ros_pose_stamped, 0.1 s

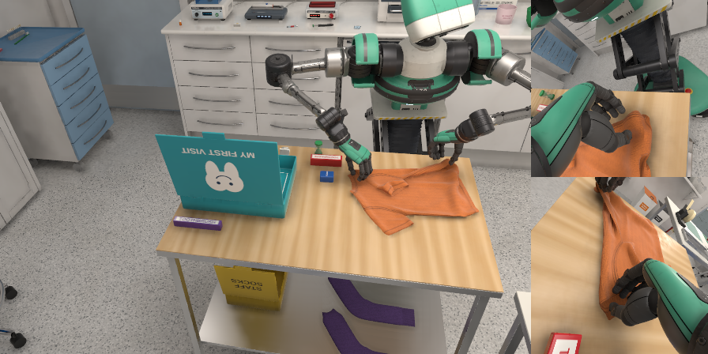R 428 -241 819, 1 0 -100, 38 92 1, 14, tips 15 32 124, 21 62 125, 4 62 126, -12 62 122, -28 64 110. L 383 53 846, 0 1 -100, 86 52 0, 30, tips 15 -24 124, 21 -69 125, 4 -70 125, -13 -70 122, -28 -71 110. Base. Camera 1619 -419 1739, -78 -9 -62, -7 100 -6
right_pose: {position: {x: 0.4277, y: -0.2415, z: 0.8188}, orientation: {x: 0.196, y: 0.981, z: 0.002, w: 0.005}}
right_gripper: {position: 0.0143}
right_thumb: {thumb_x: 0.0149, thumb_y: 0.0324, thumb_z: 0.1240}
right_index: {index_x: 0.0214, index_y: 0.0619, index_z: 0.1253}
right_middle: {middle_x: 0.0040, middle_y: 0.0617, middle_z: 0.1255}
right_ring: {ring_x: -0.0123, ring_y: 0.0617, ring_z: 0.1215}
right_little: {little_x: -0.0281, little_y: 0.0642, little_z: 0.1096}
left_pose: {position: {x: 0.3834, y: 0.0529, z: 0.8460}, orientation: {x: -0.491, y: -0.871, z: -0.003, w: 0.003}}
left_gripper: {position: 0.0299}
left_thumb: {thumb_x: 0.0151, thumb_y: -0.0243, thumb_z: 0.1245}
left_index: {index_x: 0.0210, index_y: -0.0688, index_z: 0.1254}
left_middle: {middle_x: 0.0039, middle_y: -0.0695, middle_z: 0.1253}
left_ring: {ring_x: -0.0125, ring_y: -0.0697, ring_z: 0.1217}
left_little: {little_x: -0.0279, little_y: -0.0713, little_z: 0.1096}
base: {forward: 0.0000, left: 0.0000, turn_left: 0.000}

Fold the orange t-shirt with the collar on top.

right_pose: {position: {x: 0.4278, y: -0.2412, z: 0.8187}, orientation: {x: 0.196, y: 0.981, z: 0.002, w: 0.005}}
right_thumb: {thumb_x: 0.0143, thumb_y: 0.0327, thumb_z: 0.1239}
right_index: {index_x: 0.0214, index_y: 0.0620, index_z: 0.1253}
right_middle: {middle_x: 0.0040, middle_y: 0.0617, middle_z: 0.1256}
right_little: {little_x: -0.0280, little_y: 0.0650, little_z: 0.1096}
left_pose: {position: {x: 0.3827, y: 0.0526, z: 0.8266}, orientation: {x: -0.502, y: -0.865, z: -0.004, w: 0.003}}
left_gripper: {position: 0.0303}
left_thumb: {thumb_x: 0.0152, thumb_y: -0.0240, thumb_z: 0.1245}
left_index: {index_x: 0.0209, index_y: -0.0687, index_z: 0.1254}
left_middle: {middle_x: 0.0040, middle_y: -0.0696, middle_z: 0.1253}
left_ring: {ring_x: -0.0125, ring_y: -0.0689, ring_z: 0.1216}
left_little: {little_x: -0.0279, little_y: -0.0711, little_z: 0.1096}
base: {forward: 0.0000, left: 0.0001, turn_left: 0.000}
